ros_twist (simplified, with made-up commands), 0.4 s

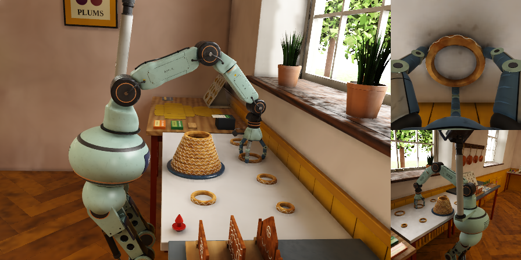R 567 106 814, 0 0 -100, 50 87 0, 108, tips 0 -63 148, 53 30 146, -54 30 147. Base. Camera 134 -1335 1359, 10 96 -28, 99 -9 5

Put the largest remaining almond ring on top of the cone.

twist: {linear: {x: -0.016, y: -0.008, z: 0.093}, angular: {x: 0.00, y: 0.00, z: 0.00}}
gripper: {position: 0.093}
thumb: {thumb_x: 0.000, thumb_y: 0.000, thumb_z: 0.000}
index: {index_x: 0.000, index_y: 0.000, index_z: 0.000}
middle: {middle_x: 0.000, middle_y: 0.000, middle_z: 0.000}
cmd_vel: {linear: {x: 0.000, y: 0.000}, angular: {z: 0.000}}
